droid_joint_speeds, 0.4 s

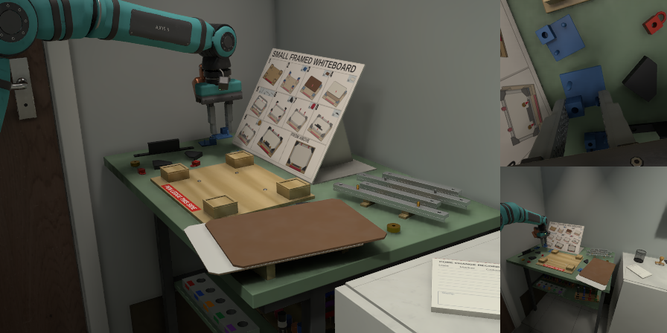R joints -13 18 87 0 75 -69, 810 175 869, 0 0 -100, -99 13 0, 32. Base. Camera 59 -1116 1258, 52 80 -32, 83 -56 -5

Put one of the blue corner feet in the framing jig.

[0.24, -0.11, 0.13, 0.01, -0.02, -0.31, 0.99, 0.000, 0.000, 0.000]
